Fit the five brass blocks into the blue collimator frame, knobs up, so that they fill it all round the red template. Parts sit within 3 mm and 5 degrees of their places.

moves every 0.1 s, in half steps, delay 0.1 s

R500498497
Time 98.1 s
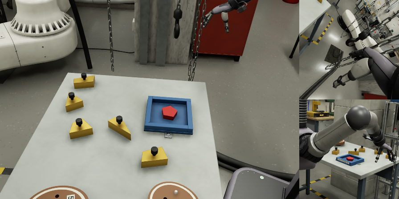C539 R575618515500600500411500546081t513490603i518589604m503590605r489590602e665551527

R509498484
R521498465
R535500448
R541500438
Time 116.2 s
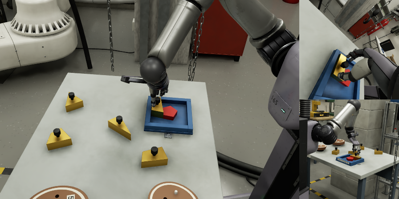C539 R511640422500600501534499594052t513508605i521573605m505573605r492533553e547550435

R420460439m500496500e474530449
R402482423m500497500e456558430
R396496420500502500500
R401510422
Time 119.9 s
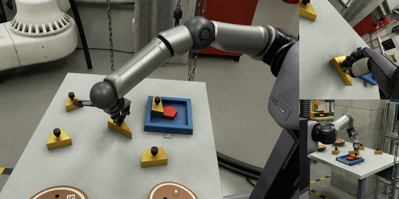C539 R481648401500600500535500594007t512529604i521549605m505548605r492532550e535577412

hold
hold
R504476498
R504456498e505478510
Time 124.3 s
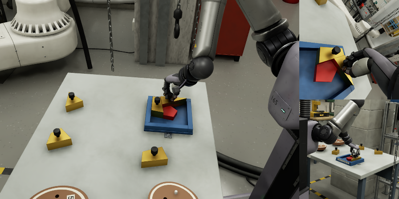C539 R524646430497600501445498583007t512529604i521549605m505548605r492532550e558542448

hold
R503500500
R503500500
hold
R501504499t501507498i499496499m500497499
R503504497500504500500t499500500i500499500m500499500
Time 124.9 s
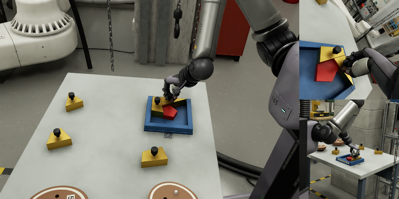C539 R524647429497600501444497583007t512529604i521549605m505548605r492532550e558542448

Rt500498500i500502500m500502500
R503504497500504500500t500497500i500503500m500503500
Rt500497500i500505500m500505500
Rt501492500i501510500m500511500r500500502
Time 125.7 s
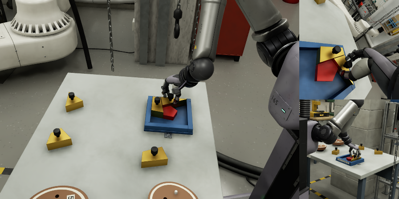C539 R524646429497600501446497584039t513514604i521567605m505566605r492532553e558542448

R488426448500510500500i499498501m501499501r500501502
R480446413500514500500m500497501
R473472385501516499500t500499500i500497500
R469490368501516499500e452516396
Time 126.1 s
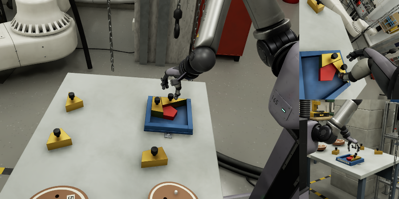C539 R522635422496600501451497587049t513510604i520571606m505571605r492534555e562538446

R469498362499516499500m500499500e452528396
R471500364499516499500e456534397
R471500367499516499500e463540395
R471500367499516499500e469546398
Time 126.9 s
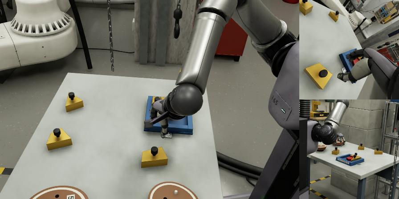C539 R511634378499600502469498595048t512509604i520569605m505570605r492534555e549551411

R493536466
R497522489497502500500
hold
hold
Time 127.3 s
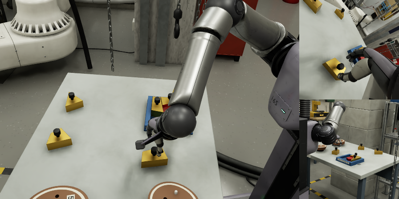C539 R509641370500600500472500596048t512509604i520569605m505570605r492534555e547558403

hold
R503498500
hold
R501508501t500509500i500492500m500492500
R501528501t500512500i500488500m500488500
R500540500501500501500t500512500i500488500m500488500
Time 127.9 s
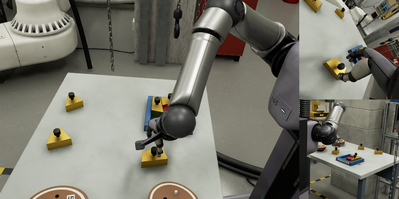C539 R509641370500600500472500596046t512510604i520568605m505568605r492534555e547558403

R500540500t500511500i500488500m500488500
R500528500t500510500i500489500m500488500
Rt500510500i500495500m500495500
Rt500501500i500499500m500500499
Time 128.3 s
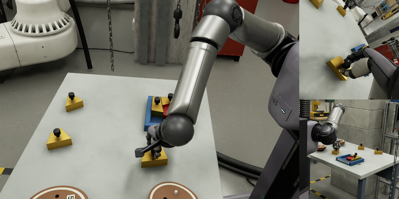C539 R509648370500600500472500596015t512525605i520552606m505552606r492534555e545562401

Rt501505498i499497499m500497498
Rt501511496i499493498m500493497r500500498
R501496499t502516493i498491496m500490496
R501494499t501515494i499492497r500500497
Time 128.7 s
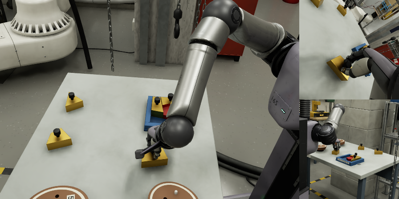C539 R509648370500600500472500596013t513526604i520551605m505552605r492534555e545562401

Rt501516494i498491497m499491497
Rr500500498
Rr500500498
Ri499491497r500500498
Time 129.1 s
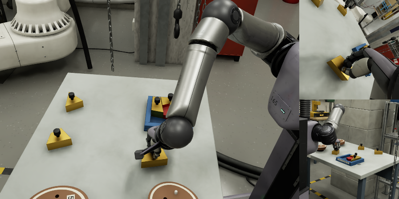C539 R509648370500600500472500596010t513527604i519550605m505549605r492534552e545562401

hold
Rr500498498
hold
hold
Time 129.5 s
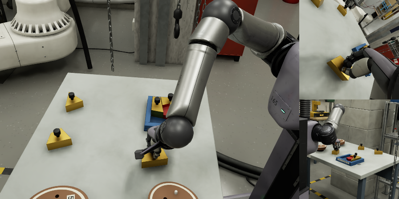C539 R509648370500600500472500596009t512527604i520550605m504549605r492533550e545562401

hold
Rm500494497
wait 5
R503478500500494500500
R504462501500484500500
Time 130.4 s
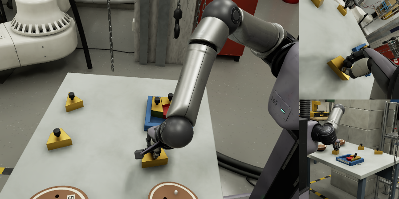C539 R509648370500600500472500596009t512527604i520550605m504549605r492532549e545562401

R503452503500466500500e512460528
R505446507500448500500e513452539
R505448513500432500500e518446552
R506452520500424500500e521442563
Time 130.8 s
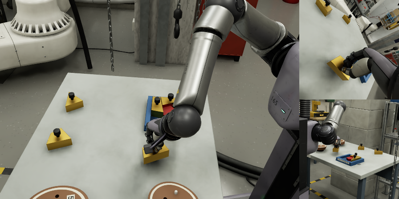C539 R509641370500600500452500588009t512527604i520550605m504549605r492532549e547556405

R508460529500420500500e523444573
R508466535500420500500e520450581
R509476541500420500500e519458588
R509482544500420500500e518468596
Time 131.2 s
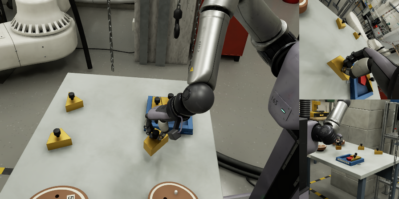C539 R509636375500600500418500557009t512527604i520550605m504549605r492532549e551547416

R510488545500420500500e518478601
R510490545500420500500
R510492545500420500500
R510494545500420500500
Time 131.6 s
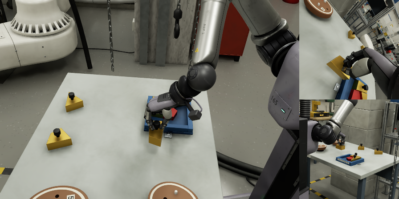C539 R510634383500600500401500513008t512528603i520550605m504547604r492532549e554542433

R510494545499420501500
R510494545499420501500
R510494545500420500500
R510496542500420500500m500497499
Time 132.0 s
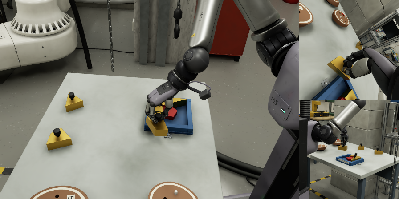C539 R512634391500600500406500467008t511528603i520550605m504548605r492532549e558544451

R508496535500432500500e536486525
R507494528500444503500e531476499
R502492521500456503500m500496498e518498519
R502492521500458503500e503548571
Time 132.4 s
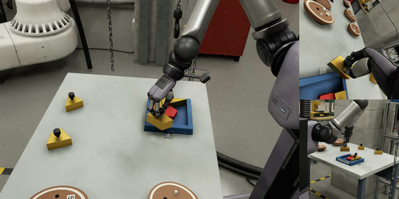C539 R513635397501600500425501434008t511528603i520550605m504548605r492532549e564543459

R504494525500450500500m500497499
R507496534500438497500
R509498541498430496500
R509498541498428496500
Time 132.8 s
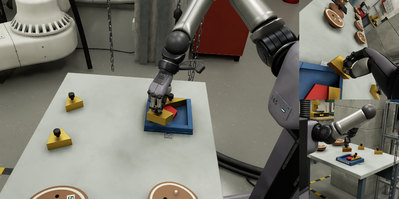C539 R513635403502600500452501412008t511529603i520550605m504548605r492532549e563562479

R509502538498438496500
R507506534498452496500
R505506524m500497499
R505502513499486499500
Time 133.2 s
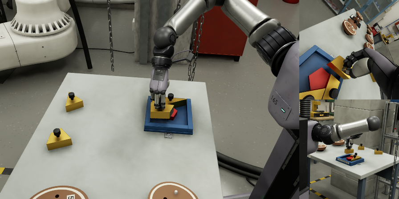C539 R514636409505600500481501402008t511529603i520550605m504549605r492532549e563573484

hold
hold
hold
R503494497500506503500
R503494497502512504500
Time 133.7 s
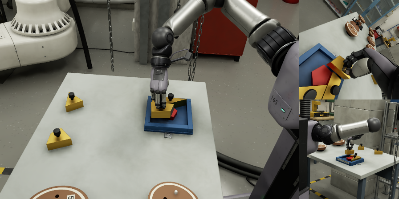C539 R515637410505600499483500402008t511529603i520550605m504549606r492532549e564574485

R504494496502516504500
R504496496502516504500
R504504496500512503500
R503514497
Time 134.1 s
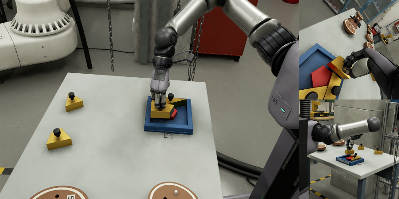C539 R515637410503600500475501403008t511529603i520550605m504549606r492532549e565573485

R503524497
R501530499
R501528499
R501526499
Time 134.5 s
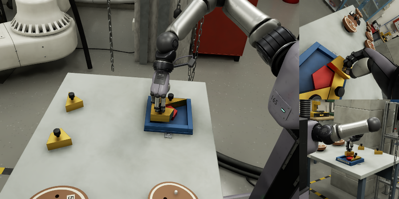C539 R515641410503600500473500404008t511529603i520550605m504549606r492532549e564573485

R501522499
R501518499
hold
hold
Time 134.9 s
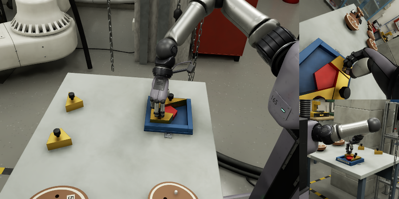C539 R515646410503600500473500404008t511529603i520550605m504549606r492532549e563574484

hold
R503502500500502500500t502511496i499493497m500498499
R503502503500506500500t501504499i499498499m500499500
Rt500499500i500501500m500501500
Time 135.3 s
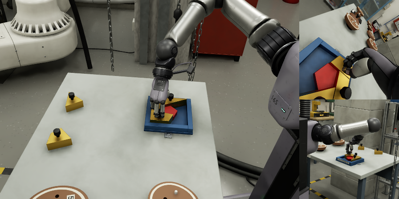C539 R515647410502600499472500404008t511529603i521550605m504548605r492532549e562574484

Rt500497500i500502500m500502500
Rt500496500i500503500m500504500
R503500500t500495500i500504500m500505500
R503484500t501488501i501513500m500516500r500501503
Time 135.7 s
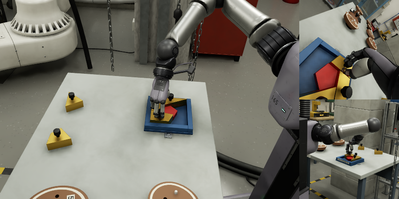C539 R515647410502600499470500405014t511526603i521553605m504551605r492532549e563574485

R500466500500502500500t501484501i501520500m501520500r500501504e513498507
R489440500500512500500t501487501i499517500m501522499r500501505e517490508
R475426504501522501500i498507500m501509500r500501504
R447436511501532501500t501497500m501500500
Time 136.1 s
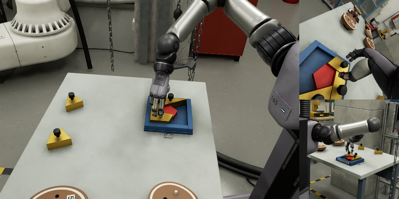C539 R514641410502600499467500406049t512511604i521572605m505573605r492533553e565574485

R420458519500540500500i499498500
R399478524500544500500i500498500
R392490525500546500500
R389496526500546500500m500499500
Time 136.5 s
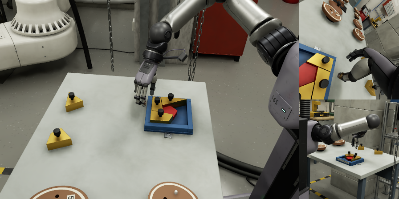C539 R501634414502600499446500416048t513509604i520570605m506571605r492534555e564569483

R392500525500546500500
R392498525501546501500e457488452
R391498527501546501500
R391498527501546501500
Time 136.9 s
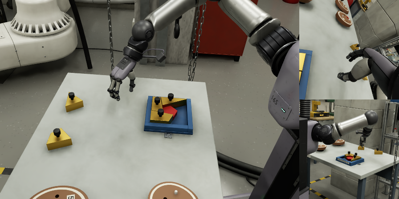C539 R482634419502600498426501433048t513509604i520570605m506570605r492534555e557565475

R391498527500546503500
R392498525500546503500
R392498525500546503500
R392500525501546501500
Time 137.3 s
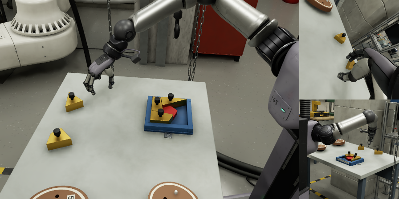C539 R461634425502600498409501459048t513509604i520570605m506570605r492534555e546566462

R392502525501546501500
R399512524504544501500
R410522520504540501500
R435532514504532501500
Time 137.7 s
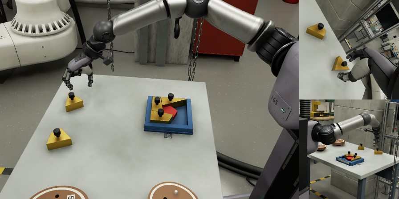C539 R445635429501600499402501481048t513509604i520570605m506570605r492534555e539571452

R462538509503522503500
R485528502
R496514502
hold
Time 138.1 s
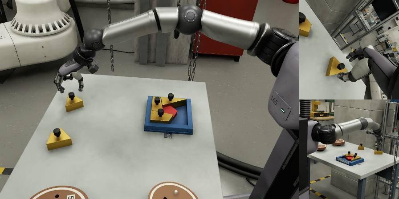C539 R438641430501600500400501493048t513509604i520570605m506570605r492534555e533580443

hold
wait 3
R504496498
hold
hold
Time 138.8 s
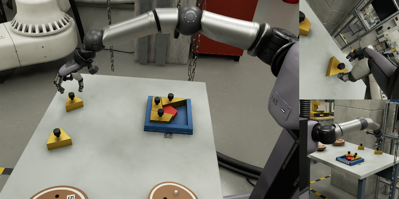C539 R438641430500600500400500493048t513509604i520570605m506570605r492534555e533581443

hold
R501518499t500504500i500496500m500496500
R500536497t500512500i500488500m500488500
R500542497i500488500m500488500
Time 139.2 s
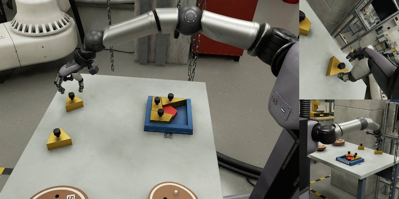C539 R438642430500600500400500493044t513511604i520568605m505568605r492534555e533581443

R500534497t500511500i500488500m500488500
R501520499t500510500i500488500m500488500
Rt500510500i500494500m500492500
Rt500504500i500494500m500495500
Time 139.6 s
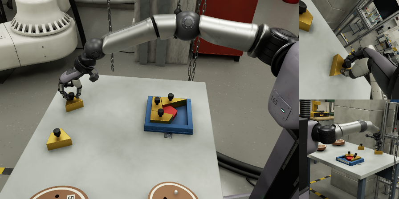C539 R438648430500600500400500493016t513524605i520553606m506553606r492534555e533585442

Rt500501499i499497499m500498499
R504494498t501508497i499493498m499496498r500500499
Rt502515494i498491496m499493496r500500497
R504492498t502517494i498490496m499492496
Ri498490496
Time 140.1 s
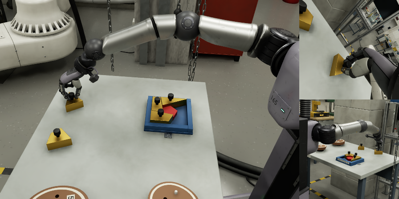C539 R438649430501600500400501493010t513528604i520551605m505549604r492534553e533585442

Rr500500498
Ri499490497r500500498
Rm500494498r500500498
hold
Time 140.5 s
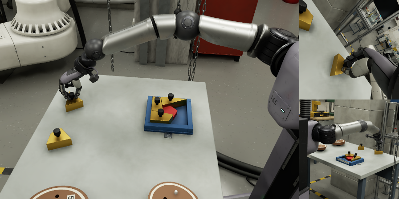C539 R438648430501600500400501493009t512528604i520550605m504548604r492534551e533585442

Ri498493498r500498499
Ri498493498
hold
hold
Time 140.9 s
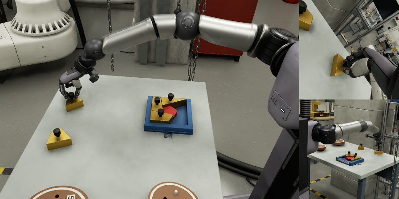C539 R438648430500600500400500493009t512528604i520551606m505548605r492532550e533585442

hold
Ri499494498
hold
hold
hold
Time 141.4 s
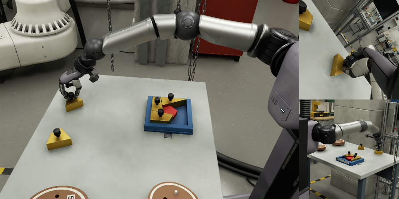C539 R438648430500600500400500493009t513529603i521552606m505548605r492532550e533585442

hold
R503476497
R503454497500498500500
R503420497499490501500
R508396500500478500500
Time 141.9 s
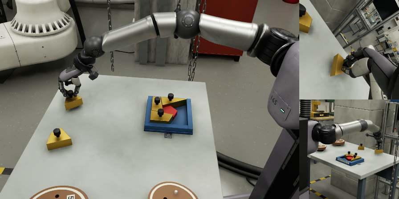C539 R437645430500600500400501492009t513529603i521552606m505548605r492532550e533584442

R524392498500458500500
R545408498500438500500e525466561
R568436495499426501500e534472584
R585458494499420501500
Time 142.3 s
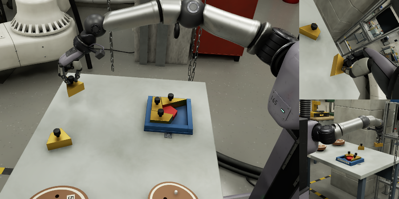C539 R443628430501600500408501462008t513529603i521552606m505548605r492532550e537576451

R595476492499420501500
R597486489500418500500
R599492491500420500500
R599494491500418500500
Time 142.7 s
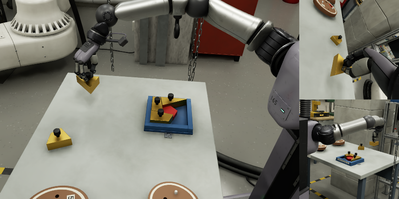C539 R456626429500600500430500428008t513529603i521552606m505548605r492532550e542574462

R599494491500420500500
R599494491499418499500
R600496492499420499500
R600496492499420499500
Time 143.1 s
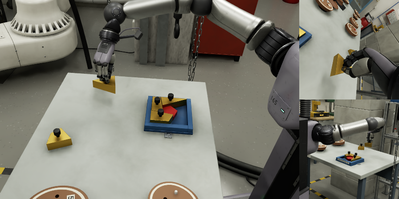C539 R472626428500600500471500404008t513529603i521552606m505548605r492532550e547576470

R600496492500420500500
R600496489501418499500e512512519
R600496489501418499500e510508515
R599498491500418497500e508510512
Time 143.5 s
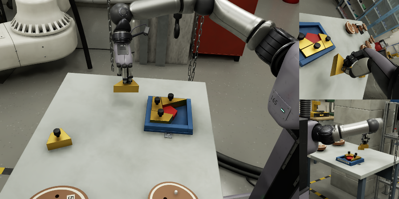C539 R488626426499600500517500401008t513529603i521552606m505548605r492532550e550577475

R600498492500420497500e510504512
R600496492500420497500
R600496492501420499500
R600496492501420499500
